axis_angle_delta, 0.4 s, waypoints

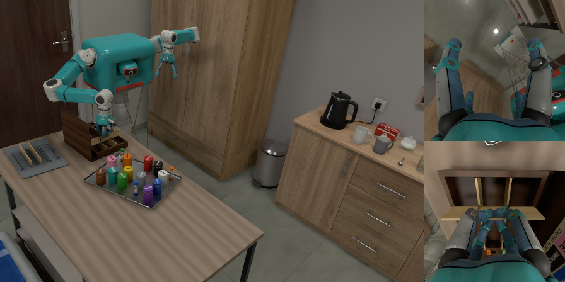R 474 -426 81, 0 -1 -100, -68 -73 1, 2, tips 0 -8 122, 8 0 122, 0 8 122, -7 0 122. L 418 32 309, 0 0 -100, 0 -100 0, 126, tips 0 73 123, 73 0 123, 0 -73 123, -73 0 123. Base. Camera 1879 -1310 1071, -53 67 -51, 73 67 12

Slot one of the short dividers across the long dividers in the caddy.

right position: 0.0 0.1 -1.7; rotation: -0.49 0.87 -0.05 0.2; gripper: 0.0; thumb: 0.0 1.8 -1.3; index: -2.9 0.0 -2.3; middle: 0.2 -2.8 -2.4; ring: 2.7 0.0 -2.2
left position: 0.0 0.0 0.0
base: 0.0 0.0 0.0
